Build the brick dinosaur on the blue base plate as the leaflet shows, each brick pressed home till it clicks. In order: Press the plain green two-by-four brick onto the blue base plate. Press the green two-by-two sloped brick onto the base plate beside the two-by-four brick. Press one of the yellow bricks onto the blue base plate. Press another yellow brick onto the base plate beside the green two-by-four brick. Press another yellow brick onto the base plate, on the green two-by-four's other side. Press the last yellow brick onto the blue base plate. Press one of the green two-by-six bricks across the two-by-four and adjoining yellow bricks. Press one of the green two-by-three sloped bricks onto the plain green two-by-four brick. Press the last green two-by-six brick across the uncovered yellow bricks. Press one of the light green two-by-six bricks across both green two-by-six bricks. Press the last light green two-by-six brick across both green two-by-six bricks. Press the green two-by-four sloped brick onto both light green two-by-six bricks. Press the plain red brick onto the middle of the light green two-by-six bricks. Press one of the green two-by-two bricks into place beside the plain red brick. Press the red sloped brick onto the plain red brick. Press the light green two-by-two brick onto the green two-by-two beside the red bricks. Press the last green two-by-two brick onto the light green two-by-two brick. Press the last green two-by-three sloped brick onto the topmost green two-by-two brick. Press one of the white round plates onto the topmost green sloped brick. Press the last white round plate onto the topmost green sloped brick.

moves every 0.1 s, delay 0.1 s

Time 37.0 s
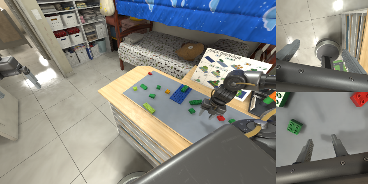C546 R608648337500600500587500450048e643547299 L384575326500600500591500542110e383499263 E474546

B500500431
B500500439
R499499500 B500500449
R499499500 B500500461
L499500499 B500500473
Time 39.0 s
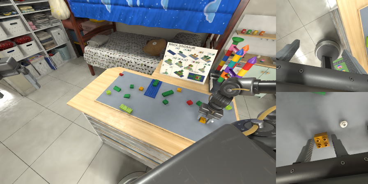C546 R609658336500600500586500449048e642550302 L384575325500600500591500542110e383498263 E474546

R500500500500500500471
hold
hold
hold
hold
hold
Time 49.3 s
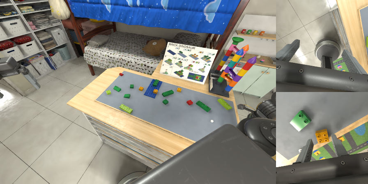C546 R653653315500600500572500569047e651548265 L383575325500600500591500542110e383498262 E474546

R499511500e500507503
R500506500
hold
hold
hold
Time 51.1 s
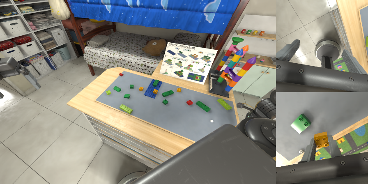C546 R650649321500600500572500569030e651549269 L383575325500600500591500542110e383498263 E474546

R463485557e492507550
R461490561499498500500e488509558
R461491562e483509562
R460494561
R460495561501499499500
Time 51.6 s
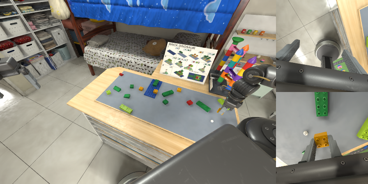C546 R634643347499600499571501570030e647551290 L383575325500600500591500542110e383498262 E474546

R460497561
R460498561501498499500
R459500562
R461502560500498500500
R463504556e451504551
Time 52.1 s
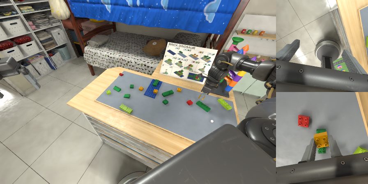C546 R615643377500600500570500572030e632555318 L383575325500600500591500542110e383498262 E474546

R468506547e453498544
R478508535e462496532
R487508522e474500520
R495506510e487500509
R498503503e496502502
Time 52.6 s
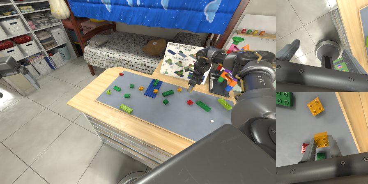C546 R603646395500600500569500572030e611556339 L384575325500600500591500542110e384498262 E474546

hold
hold
R500499500
hold
hold
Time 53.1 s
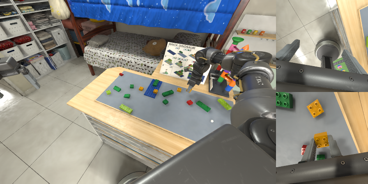C546 R603646395500600500569500572030e611556339 L383575325500600500591500542110e383498262 E474546

B500500504
B500500517
R499500500500499500500 L499500499 B500500536
R497499500 B500500553
R496498500 L496501498 B500500564
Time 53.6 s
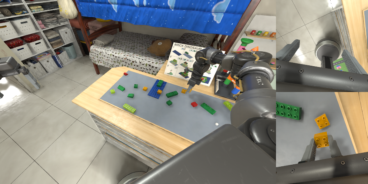C546 R603647395499600500568500573030e610556339 L383575325499600500591501542110e383498262 E474546

R497498500 B500500566
L499500498 B500500563
B500500553
L502499500 B500500537
R502500499 L502499501 B500500518
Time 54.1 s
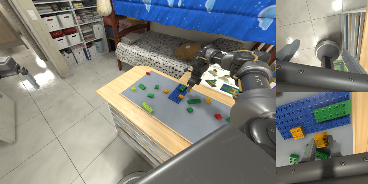C546 R603646396500600500568500573030e611556340 L383575325500600500591500542110e383498262 E474546

R503501499
L503499501
hold
R500499500
hold
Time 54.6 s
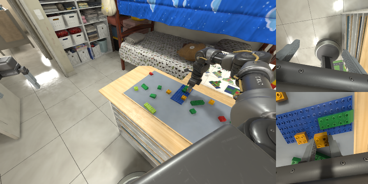C546 R603646395500600500568500573030e611556339 L383575325500600500591500542110e383498262 E474546

hold
L500500500
hold
hold
hold
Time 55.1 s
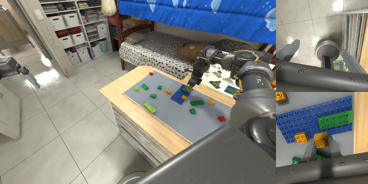C546 R603646395500600500568500573030e611556339 L383575325500600500591500542110e383498262 E474546

R500505499
R500512499
R501517499
R501518500
R500515501
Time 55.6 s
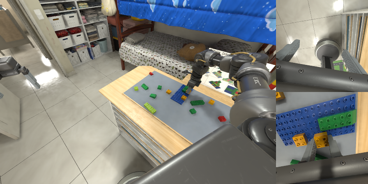C546 R603652395500600500568500573030e610559339 L383575325500600500591500542110e383498262 E474546

R498513501
R498508500
hold
hold
R501501501
R500501501
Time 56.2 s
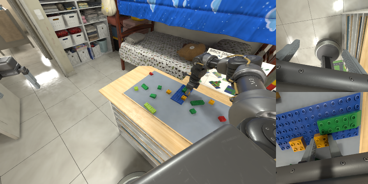C546 R603655396500600500568500573030e609561340 L383575325500600500591500542110e383498262 E474546

R499502500
R499506500
R500510500
R501511500500500500500
hold
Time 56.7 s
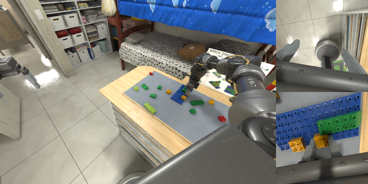C546 R603656396500600500568500573031e608562341 L384575325500600500591500542110e383498263 E474546

hold
hold
R500504500
R500501500500500500511
R500500500
hold
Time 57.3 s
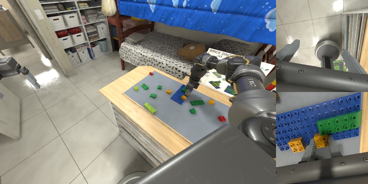C546 R603656396500600500568500573030e609561340 L384575325500600500591500542110e383498263 E474546

R500499499
hold
hold
hold
hold
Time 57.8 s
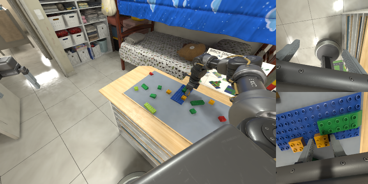C546 R603656396500600500568500573042e609561340 L383575325500600500591500542110e383498262 E474546

R500491500
R502481499
R514475493
R529477484499501500506
R544483476
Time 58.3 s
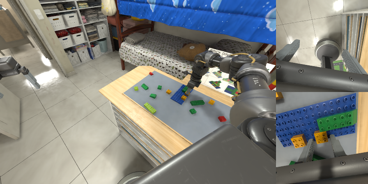C546 R606649394500600501568500573042e615557336 L384575325500600500591500542110e384498262 E474546

R551490473
R556495470
R556498470
R551501472
R544504476
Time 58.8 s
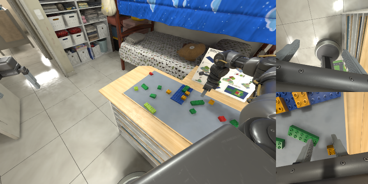C546 R630645380500600500569500572048e629555322 L383575325500600500591500542110e383498262 E474546

R532506483500501500500
R520507489
R510506495
hold
hold
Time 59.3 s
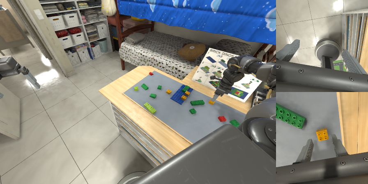C546 R642648374500600500570500572048e632556318 L383575325500600500591500542110e383498262 E474546

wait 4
R499500500
hold
R499499500
hold
hold
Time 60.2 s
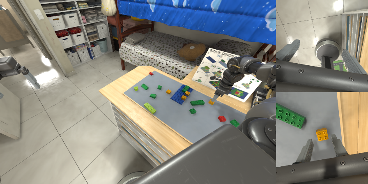C546 R642648374500600500570500572048e632556318 L383575325500600500591500542110e383498262 E474546

R501509500
R501517500
R501522500
R500520500
R500515500
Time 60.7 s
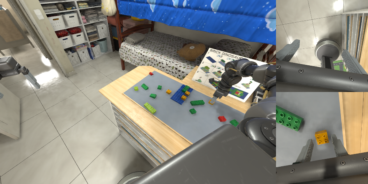C546 R642655374500600499570501572048e630558320 L383575325500600500591500542110e383498262 E474546

R500509500
hold
hold
hold
R500500499500500500471
hold
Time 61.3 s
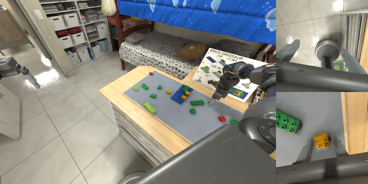C546 R642657374500600500570500572047e630559321 L383575325500600500591500542110e383498262 E474546

hold
hold
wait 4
R500490500
R497480502
R485473510
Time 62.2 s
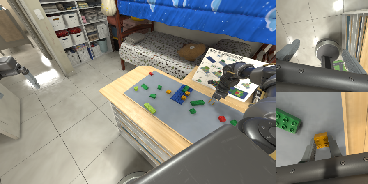C546 R642656374500600500570500572030e631558320 L383575325500600500591500542110e383498262 E474546

R469474519500499500500
R454480528
R446487533e473495530
R442492536
R441494537
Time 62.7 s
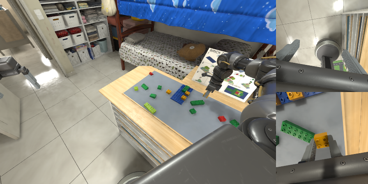C546 R625646385500600500569500572030e622555330 L383574325500600500591500542110e383498262 E474546

R441498536
R442501535501499500500
R447504532
R454506528
R467508520
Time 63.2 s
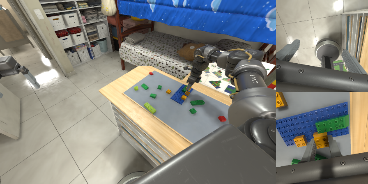C546 R598645402500600500568500573030e600557346 L383574325500600500591500542110e384498262 E474546

R479509513
R491507506
hold
hold
hold
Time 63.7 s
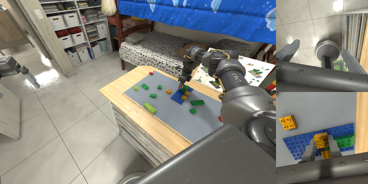C546 R591648407500600500568500573030e592560349 L383574325500600500591500542110e383498262 E474546

hold
R500507499
R501515499
R502518498
R502515498
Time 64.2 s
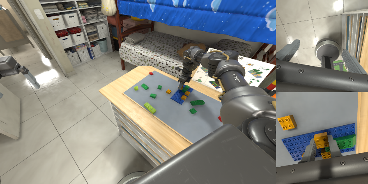C546 R591652407500600500568500573030e591562349 L383574325500600500591500542110e384498262 E474546

R502508500
R501503500
R500501500
R499501499
hold
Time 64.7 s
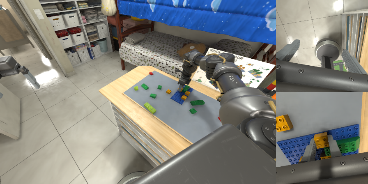C546 R591655407500600501568500573030e591564349 L383574325500600500591500542110e384498262 E474546

R500502500
R500506500
R500511500
R500511500
hold
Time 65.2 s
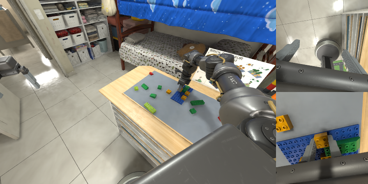C546 R592656407500600501568499573031e590565350 L384574325500600500591500542110e384498263 E474546

hold
R500504500
R500501500499500500511
R500500500
hold
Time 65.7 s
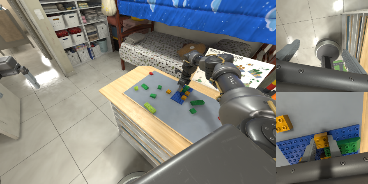C546 R591655407500600500568500573030e590564349 L383574325500600500591500542110e383498262 E474546

hold
hold
hold
hold
R500489500
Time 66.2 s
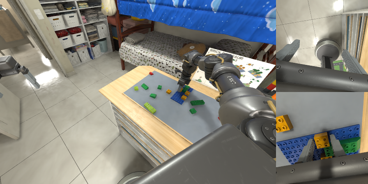C546 R591656407500600500568500573041e590564349 L383574325500600500591500542110e384498262 E474546

R497479499
R480475496
R460480492500499500506
R447487490e498488501
R448494491e490489504
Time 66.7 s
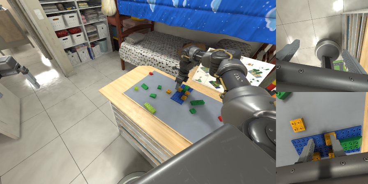C546 R582647405500600500568500573041e593559349 L383574325500600500591500542110e383498263 E474546

R458500493e487492506
R472504494
R487503497500500500500
R495502498
hold
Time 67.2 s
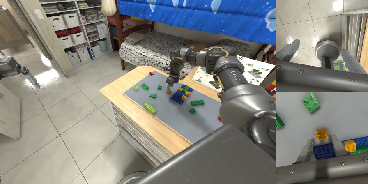C546 R567648402500600500568500573047e589557350 L383575325500600500591500542110e383498262 E474546

hold
hold
R501509500
R501517500500501500500
R501523500
R500520500
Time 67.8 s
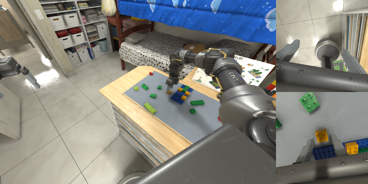C546 R567653402500600500569500573047e588560351 L383575325500600500591500542110e383498262 E474546

R500515500
R499509500
hold
hold
hold
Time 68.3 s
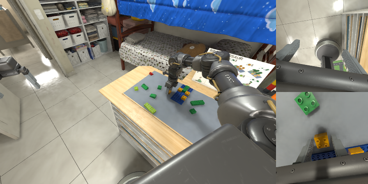C546 R567658403500600500568500573047e586562351 L383575325500600500591500542110e383498262 E474546

R501500499500500500471
hold
hold
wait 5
R500493500
R501486499
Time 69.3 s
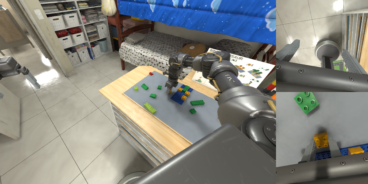C546 R567658402500600500568500573030e587562351 L383575325500600500591500542110e383498262 E474546

R510482495
R519484490
R529491485
R531498484
R525504487
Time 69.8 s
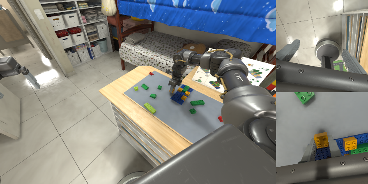C546 R575651398500600500569500573030e599558346 L383575325500600500591500542110e383498262 E474546

R516505491
R508503495
hold
hold
hold
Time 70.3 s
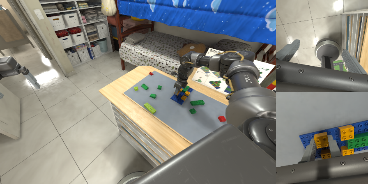C546 R580653395500600500568500573030e603558344 L383575325500600500591500542110e383498262 E474546

hold
hold
R499505500
R500510500
hold
R501504500
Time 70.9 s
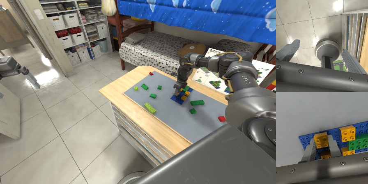C546 R581655395500600500569500573030e602560344 L383575325500600500591500542110e383498262 E474546

R500501500
R500501501
R499501500
R499502500
R499507499
R500511500
R500511500
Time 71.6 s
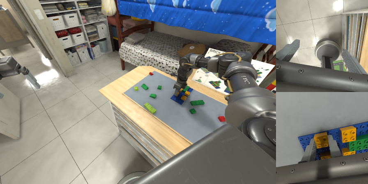C546 R580656395500600500569499573030e602560345 L383575325500600500591500542110e383498263 E474546

hold
hold
hold
R500504500
R500501500500499500511
R500500500
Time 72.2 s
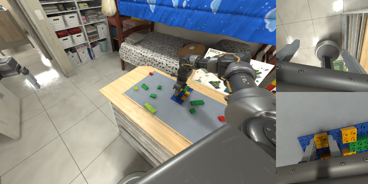C546 R581656396500600500569499573030e602560345 L384575325500600500591500542110e383498263 E474546

hold
hold
hold
hold
hold
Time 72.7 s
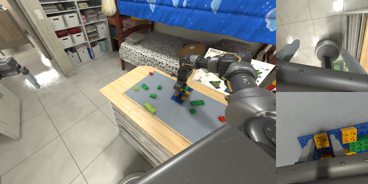C546 R580656395500600500568499573042e602560344 L383575325500600500591500542110e383498262 E474546

R500489500
R503479498499501500500
R515472487500503500500
R530475473500506500506
R545481461500508500500
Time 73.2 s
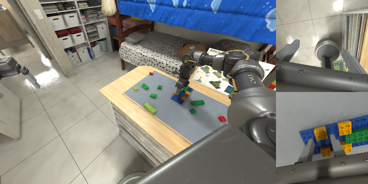C546 R586647390501600500571499571042e610556340 L384575325500600500591500542110e384498262 E474546

R553487455500510501500
R555492453499510500500
R555494453499511500500
R555496452499511500500
R555497451500511500500
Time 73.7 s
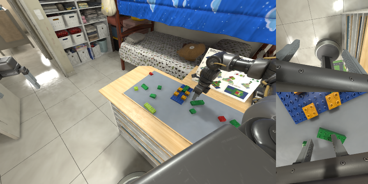C546 R608643370500600500581500559048e629554322 L383575325500600500591500542110e383498262 E474546

R555499452500510500500
R555500453500510500500e528502444
R556501452500510500500e525500443
R555502452500510500500e520492447 Le500500501
R555503452500510500500e515481453 Le499499499
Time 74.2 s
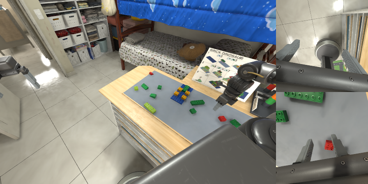C546 R637643345500600500590500543048e647553289 L383575325500600500591500542110e383498262 E474546

R555504453499510500500
R550506457500510500500
R543508463500508500500
R531510473500506500500
R520509483500504500500
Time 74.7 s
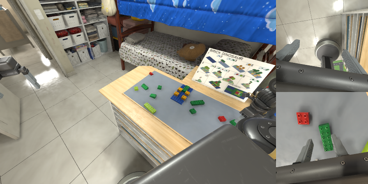C546 R659646325500600500596500530048e650547273 L383575325500600500591500542110e383498263 E474546

R509506492
R503503497
hold
hold
R498508501500499499500e500507502
R496517501500498499500
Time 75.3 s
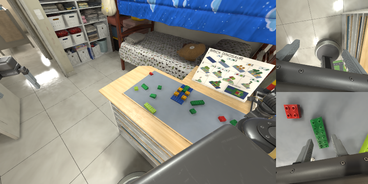C546 R661648323500600500596500528048e651548272 L383575325500600500591500542110e383498262 E474546

R496522501500498500500
R498520500
R500515500
R500509500
hold
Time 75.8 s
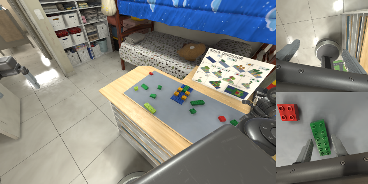C546 R660656323500600500595500530048e650550275 L383575325500600500591500542110e383498262 E474546

hold
hold
R500500499500500500471
hold
hold
hold
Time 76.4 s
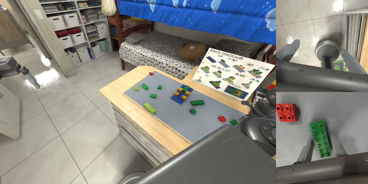C546 R660657323500600500595500530032e650551275 L383575325500600500591500542110e383498262 E474546

hold
hold
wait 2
R500489500
R497478503500499500500
R485472517500496500500
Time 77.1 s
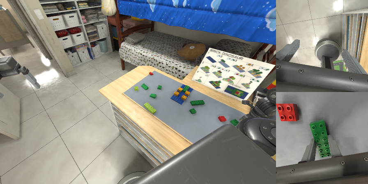C546 R660654323500600500595500530030e650549273 L383575325500600500591500542110e383498262 E474546

R471474533500493500500e497500518
R459480549500491500500
R454486556499490500500
R451491560499489500500
R450493560500488500500
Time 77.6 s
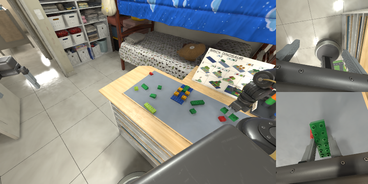C546 R643644345500600500590500543030e647550290 L383575325500600500591500542110e383498262 E474546

R449495560500488500500
R449496559500488500500
R449498559500489500500
R450500560501489500500e459508559
R450502559501489500500e453506559
